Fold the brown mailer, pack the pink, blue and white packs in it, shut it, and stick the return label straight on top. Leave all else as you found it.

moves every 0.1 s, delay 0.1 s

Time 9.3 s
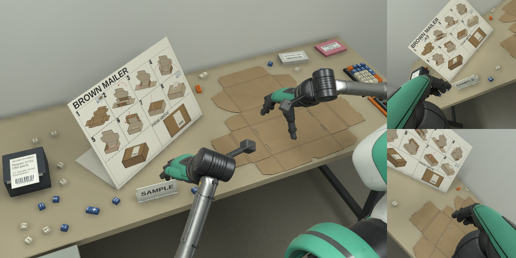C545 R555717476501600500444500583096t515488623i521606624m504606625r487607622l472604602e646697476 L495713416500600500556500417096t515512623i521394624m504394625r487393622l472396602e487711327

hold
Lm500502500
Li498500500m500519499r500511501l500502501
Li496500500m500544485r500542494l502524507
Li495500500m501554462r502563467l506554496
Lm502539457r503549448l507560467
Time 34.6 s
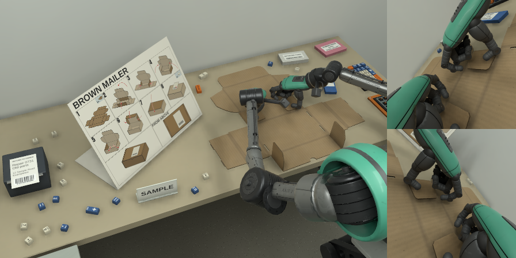C545 R577772555487599505411486543030t515516607i516578607m506543575r490541566l479539560e676726500 L554771544505599514475514404030t515484607i516422607m506457574r490460566l479461560e541734432

hold
R501501502 L498502501t501500500
R503484503 L496485500
R507465505e511486508 L492466498500501500500
R513453506501498501500t500500499 L487453494501503500500t501500500
R517457505500496500500t501500500 L485457491501503500500
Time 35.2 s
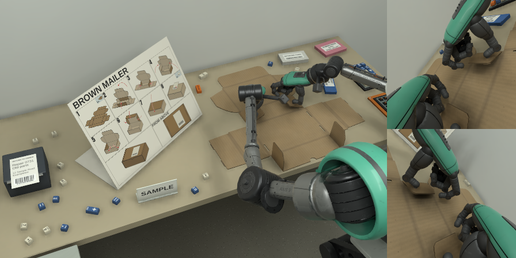C545 R579763557487599505411486543030t515516607i516578607m506543575r490541566l479539560e680722502 L552762544505599513474514405030t516484607i516422607m506457574r490460566l479461560e537731432

R512474503500497500500 L490474494500502500500
L496491499
hold
hold
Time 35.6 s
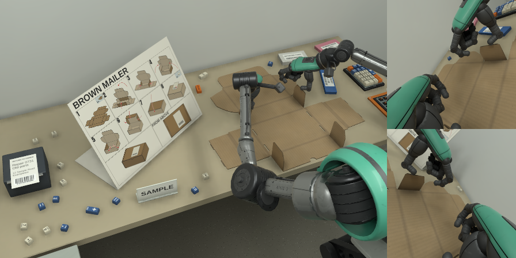C545 R583754558487599505409486540030t516516607i516578607m506543575r490541566l479539560e682719503 L548753542505599513471514405030t516484607i516422607m506457574r490460566l479461560e535729432

hold
hold
hold
R522499507500497500500 L480498487500503501500
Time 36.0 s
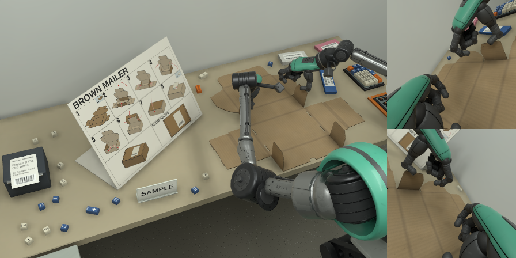C545 R583754558487599505409486540030t516516607i516578607m506543575r490541566l479539560e682719503 L548753542505599513471514405030t516484607i516422607m506457574r490460566l479461560e535729432

R545498513500495500500 L461498474500505501500
R557500510500496500500 L455499463500504501500
R557503500500497500500 L462502457500503500500
R557505493 L467505453
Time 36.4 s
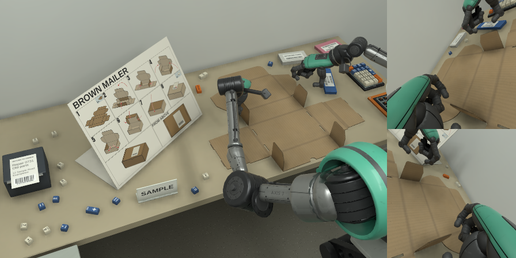C545 R600754562486599505407486535030t516516607i516578607m506543575r490541566l479539560e697719501 L534753531504599513467514407030t516484607i516422607m506457574r490460566l479461560e527730420

R557506490 L469506450
R557508488e549488479 L471507449
R556511488 L472510451
R547523489 L477523458
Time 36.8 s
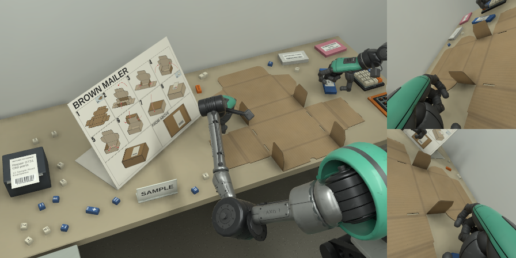C545 R621756559486599505407485534030t516516607i516578607m506543575r490541566l479539560e713716494 L523755513505599514466514407030t516484607i516422607m506457574r490460566l479461560e522731405

R535536490 L484536468
R518540494 L492540482499500500500
R506533498 L497533494
R499519500 L500519500
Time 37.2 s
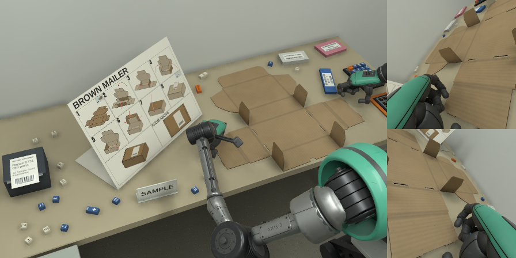C545 R636768555486599505407486534030t516516607i516578607m506543575r490541566l479539560e723715487 L517768499505599513466514407030t516484607i516422607m506457574r490460566l479461560e521733391

R500507500 L501507500
hold
hold
hold
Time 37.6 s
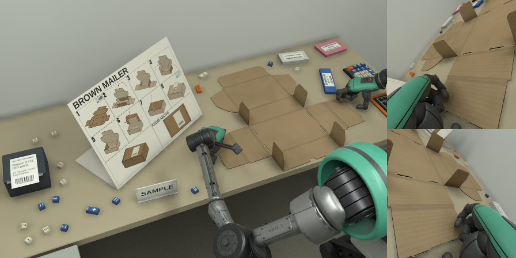C545 R636773555486599504407486534030t516516607i516578607m506543575r490541566l479539560e722717487 L517773499505599513466514407030t516484607i516422607m506457574r490460566l479461560e522734390

hold
R500501500
L500501500
R499502500
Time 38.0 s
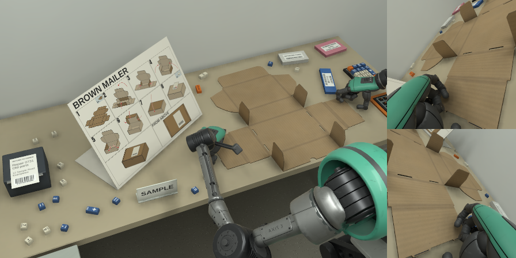C545 R636773555487599504407486534030t516516607i516578607m506543575r490541566l479539560e722717487 L517773499505599513466514407030t516484607i516422607m506457574r490460566l479461560e522734390

L500502500
R500502500 L500502501
L500502501
L500502500
hold
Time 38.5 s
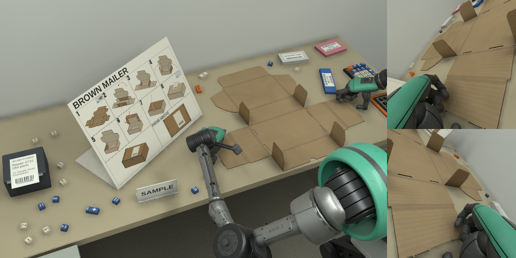C545 R636773555487599504407486534029t516516607i516578607m506543575r490541566l479539560e722717487 L517773499505599513466514407029t516484607i516422607m506457574r490460566l479461560e522734391

hold
R498502499 L501502501t499500500
R497502498t500499500 L503502502
R495502498500500500500 L505502502
R494502498 L506502503
R494502497 L506502503
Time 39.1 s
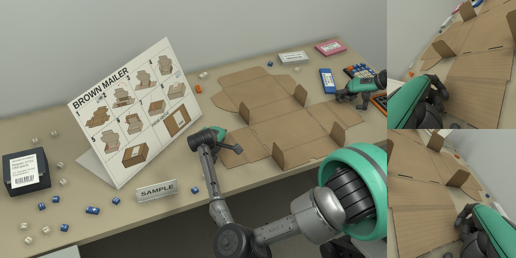C545 R635774554487599504407486534030t515516607i516578607m506543575r490541566l479539560e722717487 L518773500505599513466514407029t515484607i516422607m506457574r490460566l479461560e523735391

R494502497500500500500t502500500 L506502503t501501500
R494502497 L506502502t502501500
R494502497 L506502502
R494502497 L506502503
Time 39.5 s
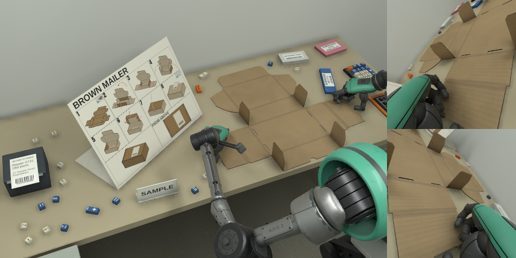C545 R633774553488599505407487534030t515516607i516578607m506543575r490541566l479539560e721718487 L520773500504599513466513407030t514484607i516422607m506457574r490460566l479461560e523735391

R493502496 L508502503t503500500
R492502496 L509502504
R491502496t505501499 L510502504t506498500
R500500501500500500500t506502499 L500500501500500500500
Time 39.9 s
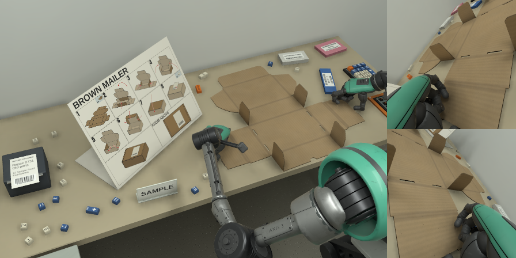C545 R632773553488599505407487534032t512514607i516578607m506543575r490541566l479539560e721718488 L521773501504599513466513407032t511486608i516422607m506457574r490460566l479461560e523735392

R501502501t508503499 L499502500t509497499
Lt508497498
Rt505502499 Lt506497498
Rt505502499
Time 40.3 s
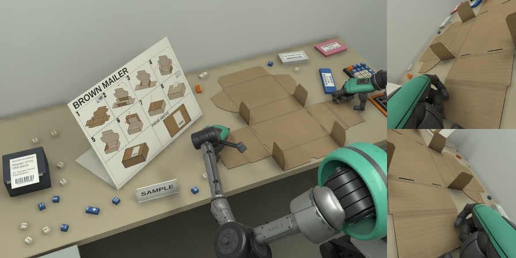C545 R633774553488599505407487533030t515515607i516578607m506543575r490541566l479539560e721718488 L520773501504599512465513407030t515485607i516422607m506457574r490460566l479461560e523735392

R497501498t505502499
Lt505498499
R496499497499501502500 L506499501501499498500
R496494496499501503500 L508494501
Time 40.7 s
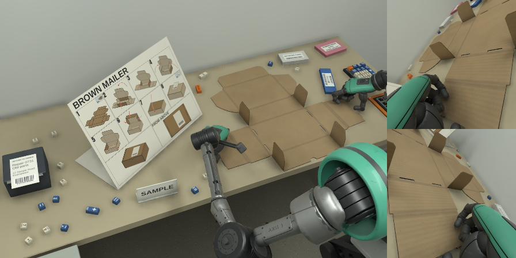C545 R633774553488599505407487533030t516516607i516578607m506543575r490541566l479539560e721718487 L519773501504599512465513407030t516484607i516422607m506457574r490460566l479461560e523735392

R494488495t505502498 L509488502501499498500
R492483495t506503498 L510483503
R489481494499501501500 L511482504
R487481493t507503498 L513481506501500499500
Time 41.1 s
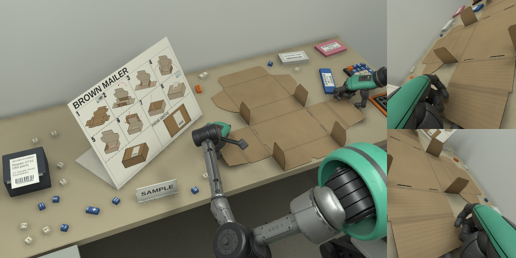C545 R632767553487599505407486534030t514516607i516578607m506543575r490541566l479539560e722716488 L521767501505599513466514407030t514485607i516422607m506457574r490460566l479461560e522734391

R485483492 L515483507t508497497
R484487492t508502498 L517486507t508497498
R482493490499496501500 L520492508500504499500
R479500488500488501500 L523499508500512499500
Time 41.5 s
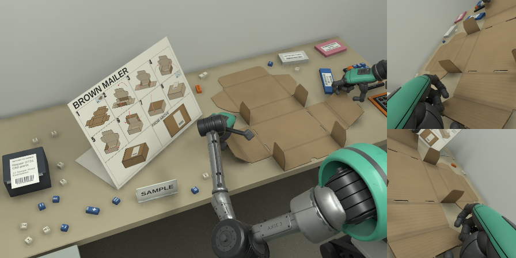C545 R628760551486599505407486534027t516519606i516578607m506543575r490541566l479539560e722714489 L525760502505599514465515407027t516482606i516422607m506457574r490460566l479461560e521733393

R478505486500483501500 L525505508500517499500t506501499
R478509485499481500500t506497500 L525509508500519499500
R479511485499480500500t505494501 L525512507500519499500t504504501
R481513485500480500500t505492502 L524514506500519500500t503507502
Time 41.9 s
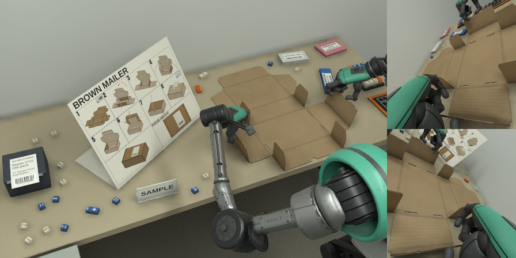C545 R620757545485599501401485507023t518523604i516578607m506543575r490541566l479539560e714718493 L535757505509599513442516420023t519477604i516422607m506457574r490460566l479461560e522732402

R487514488500485500500t505490502 L518515503499515500500t503509502
Rt501494501 Lt501511502
R501499500499497503500t496501500i501495500 L499499498502503498500t499505500
R509500500498496505500t494501500r500499500 L494499493503504495500
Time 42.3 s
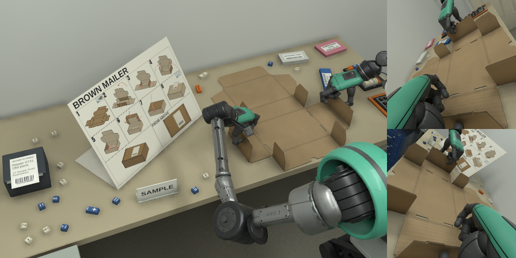C545 R617761542484599498402484493030t520515607i516577607m506543575r490541566l479539560e711720494 L539761506511599511431515429032t521486607i516422607m506457574r490460566l479461560e523733405

R513501502498494506500i501495500 L490501492504506494500t497502499
R514502504497493507500i500495500 L488503492503507493500t497501499
R514503504497493507500i500495500 L488503492503507493500t497500499
R514504503497493507500i500495500 L488503492503507493500t498499499
